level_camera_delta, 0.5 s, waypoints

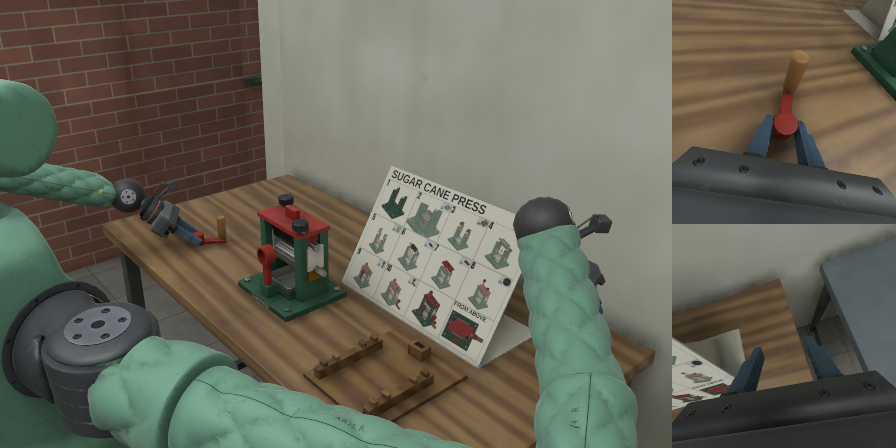R 406 579 928, 48 82 31, 55 0 -84, 58. L -373 762 1549, 78 62 9, 13 -1 -99, 31. Base. Camera 784, 0 42 91, 100 0 0

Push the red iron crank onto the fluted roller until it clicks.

R500500499500499499500 L499473499501498500469 B500500500
